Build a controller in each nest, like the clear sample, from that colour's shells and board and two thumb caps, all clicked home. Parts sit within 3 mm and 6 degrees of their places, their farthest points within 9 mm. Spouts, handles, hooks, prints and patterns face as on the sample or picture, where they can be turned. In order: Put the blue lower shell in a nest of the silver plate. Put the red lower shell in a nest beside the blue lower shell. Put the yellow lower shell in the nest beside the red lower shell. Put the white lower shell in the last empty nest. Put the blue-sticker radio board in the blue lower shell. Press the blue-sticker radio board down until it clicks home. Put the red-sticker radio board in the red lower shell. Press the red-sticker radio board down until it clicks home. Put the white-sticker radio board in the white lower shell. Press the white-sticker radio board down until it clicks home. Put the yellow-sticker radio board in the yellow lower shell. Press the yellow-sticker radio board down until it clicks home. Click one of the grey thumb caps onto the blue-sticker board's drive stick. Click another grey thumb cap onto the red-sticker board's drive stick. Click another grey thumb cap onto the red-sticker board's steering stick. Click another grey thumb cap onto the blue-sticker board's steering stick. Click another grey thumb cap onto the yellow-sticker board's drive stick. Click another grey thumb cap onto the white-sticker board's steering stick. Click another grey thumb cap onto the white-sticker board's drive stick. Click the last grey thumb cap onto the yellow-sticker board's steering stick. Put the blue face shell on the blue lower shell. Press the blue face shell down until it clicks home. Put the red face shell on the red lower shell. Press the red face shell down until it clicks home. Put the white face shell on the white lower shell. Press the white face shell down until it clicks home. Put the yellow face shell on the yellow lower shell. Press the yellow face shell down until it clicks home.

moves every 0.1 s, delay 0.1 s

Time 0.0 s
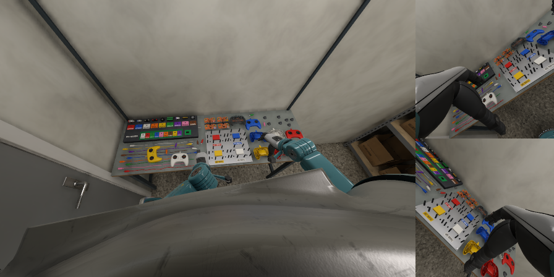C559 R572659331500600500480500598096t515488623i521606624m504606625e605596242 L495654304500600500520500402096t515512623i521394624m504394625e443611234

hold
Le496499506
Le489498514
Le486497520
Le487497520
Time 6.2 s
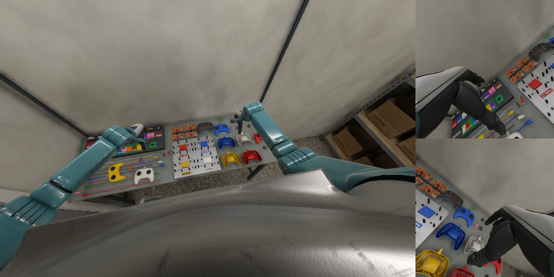C559 R542666373502599484491516598056t515499624i515595625m506543574e569601288 L418653340500600500520500402096t515512623i521394624m504394625e396591249

R488503517 L460499519
R492502513 L470500514
R494501508500500500500 L480500509
R497500504 L491500505
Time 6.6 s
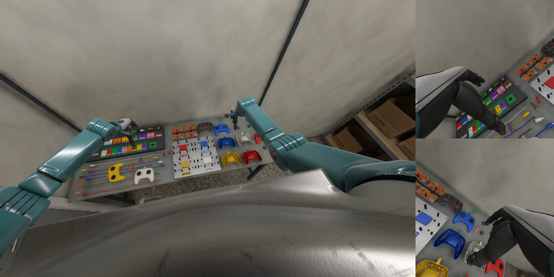C559 R537667380502598482492518598056t515499624i515595625m506543574e560595298 L402653347500600500520500402096t515512623i521394624m504394625e393586254

hold
hold
L500500499
hold
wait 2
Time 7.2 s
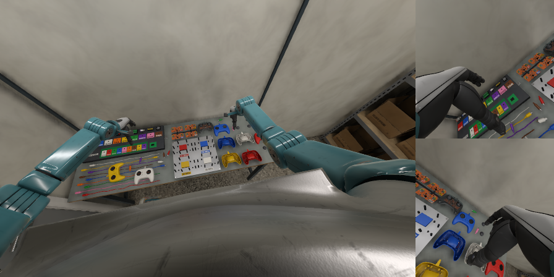C559 R536667380502598482492518598056t515499624i515595625m506543574e560594299 L401653348500600500520500402096t515512623i521394624m504394625e393586255

Re502506499 Le496502500
Re503511498 Le495505500
Re504513498 L500499500e495507499
Re504513498 Le495507499
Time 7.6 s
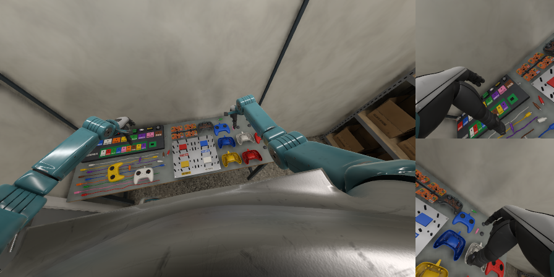C559 R536664380502598483492518598056t515499624i515595625m506543574e561595298 L401650348500600500520500402096t515512623i521394624m504394625e391585255

Re504515498 Le495509499
R500499500e504517499 Le494511499
Re504519499 Le494511499
Re504519499 Le493512500
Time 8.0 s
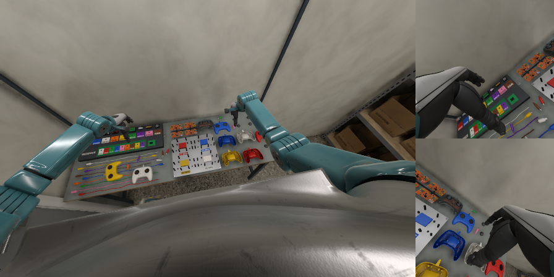C559 R536658380502598483493518598056t515499624i515595625m506543574e563596297 L401643348500600500520500402096t515512623i521394624m504394625e389583254

Re504520500 Le494513500
Re504520501 Le494514500
Re504520501 Le494513500
Re503519502 Le494513501
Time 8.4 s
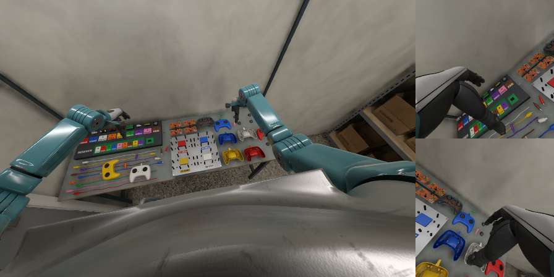C559 R536650380502598483493517598056t515499624i515595625m506543574e564595297 L401636348500600500520500402096t515512623i521394624m504394625e387580254

Re503519503 Le494513501
Re503519503 Le495514501
Re502519504 Le495514501
Re502518504 Le495514502
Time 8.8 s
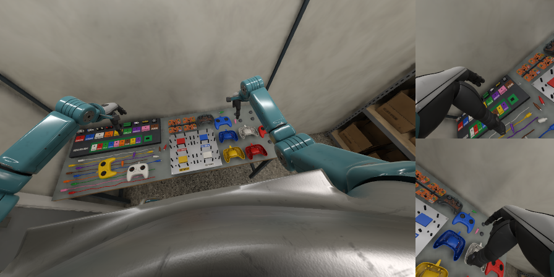C559 R536640379502598483493518598056t515499624i515595625m506543574e566595297 L401626347500600500520500402096t515512623i521394624m504394625e384577254

Re502518504 Le495513502
Re501517505 Le495513502
Re501517505 Le496514503
Re501517506 Le496514503
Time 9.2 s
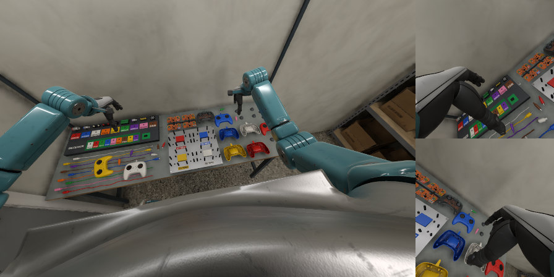C559 R537631379502598483493517598056t515499624i515595625m506543574e567594298 L402617347500600500520500402096t515512623i521394624m504394625e382574254

Re501517506 Le496514503
R500501500e500517506 L500500500e496514503
Re500516507 Le496513504
Re500513506 Le497511503
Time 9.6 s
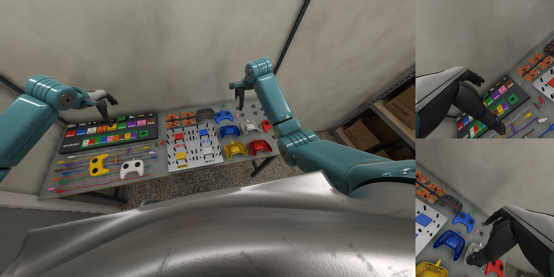C559 R537624378502598483493518598056t515499624i515595625m506543574e567592299 L402609346500600500520500402096t515512623i521394624m504394625e381571254

Re500510505 Le498509503
Re500507504 L500501500e499506502
Re500505503 Le499505502
hold
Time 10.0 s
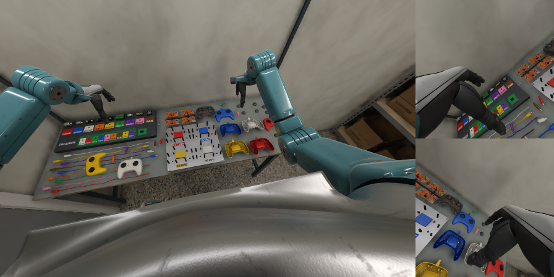C559 R537618377502598482492518598056t515499624i515595625m506543574e567592301 L402604345500600500520500402096t515512623i521394624m504394625e380569255

hold
hold
hold
hold
R500503500e499504501 L500503500e500506501
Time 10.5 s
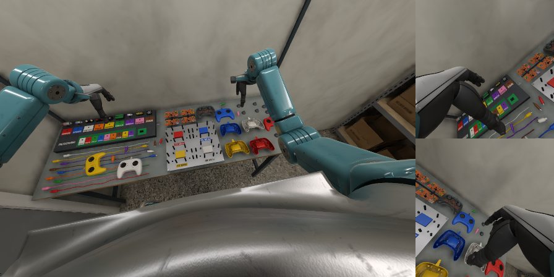C559 R537618377502598482493518598056t515499624i515595625m506543574e567592301 L402604345500600500520500402096t515512623i521394624m504394625e380569255

R500508500e499509501 L500507500e501512501
R500513500e499515501 L500513500e502518501
R500518500e499519501 L500518500e502523501
R500523500e499523501 L501523500e502527501
